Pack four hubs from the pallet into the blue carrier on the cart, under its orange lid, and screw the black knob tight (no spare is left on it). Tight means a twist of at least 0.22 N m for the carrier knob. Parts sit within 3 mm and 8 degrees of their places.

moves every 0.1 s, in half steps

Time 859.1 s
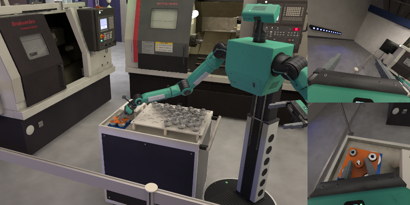C524 R432735713429570496495500600039e560677729 L624625493401508486485469594110e738674547

hold
hold
hold
R503476504
R503448506
R504418509
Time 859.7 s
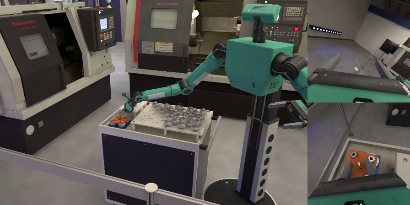C524 R432728714429571496495500600040e561677732 L624625493401508486485469594110e738674547

R508402513500500500516
R517400525500498498500e510484545
R525414540501492496500
R537442556504482489500
R547468571505474485500
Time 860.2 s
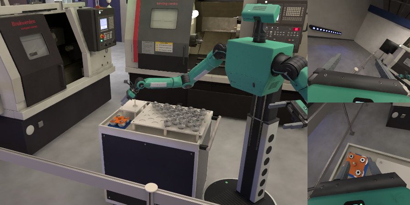C524 R437707722433574493488499599056e565670747 L624625493401508486485469594110e738674547

R555488582505470481500e524452579
R560498587505468481500e527452572
R563502588505468481500e528454566
R565500590507468481500e524456557
R565500590507468481500e521458547
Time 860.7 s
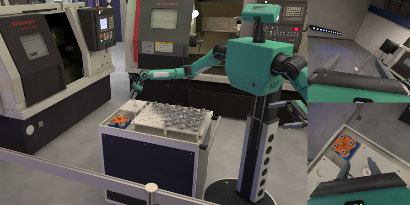C524 R455706747453586479456498590056e573658767 L624625493401508486485469594110e738674547

R565500590507468481500e518460542
R565502592509468482500e517462538
R564502594512468486500e518464533
R564500594514468485500e517464529
R563500592516468485500e515466526
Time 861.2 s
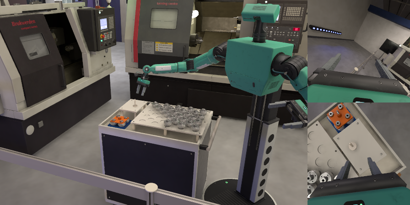C524 R470707770471593476433498574056e578648777 L624625493401508486485469594110e738674547

R563500592516468487500e512468524
R565502592516470485500e512470520
R560508587516470485500
R553518578516468487500
R544538563516468489500
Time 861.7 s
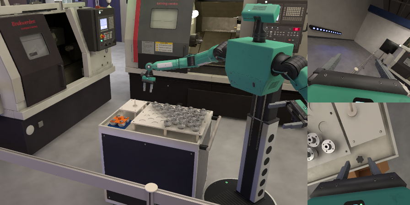C524 R487711795491598485412499548056e581640782 L624625493401508486485469594110e738674547

R532556545517468491500
R519576527519470491500
R510586512519470493500
R505572503515476495500
R504548501510484498500
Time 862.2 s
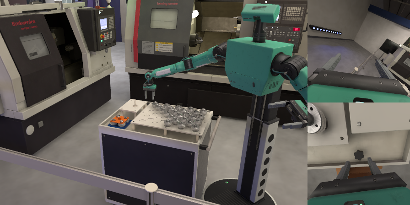C524 R490731801500600498403500523056e575644777 L624625493401508486485469594110e738674547

R502522502506492499500
hold
R504498499
hold
R502498500
hold
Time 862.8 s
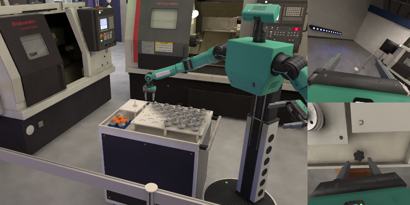C524 R490733801500600500402500521056e573645776 L624625493401508486485469594110e738674547

R502500500
R502514498
R501530496e490526479
R499540494
R499544494500498500500
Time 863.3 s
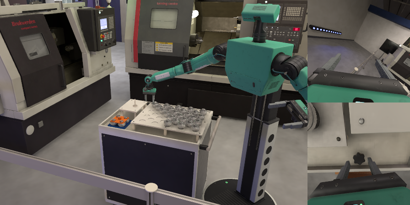C524 R490739800500600500402500521056e571650772 L624625493401508486485469594110e738674547

R500538498
R502526500
R504512499
hold
hold
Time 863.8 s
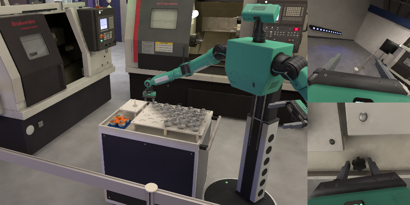C524 R490746800500600500402500520056e568653767 L624625493401508486485469594110e738674547

R502496500500500500460
R500498500500500500460
R502498500500500502460
R502498500500500502490
R502498500500500500490
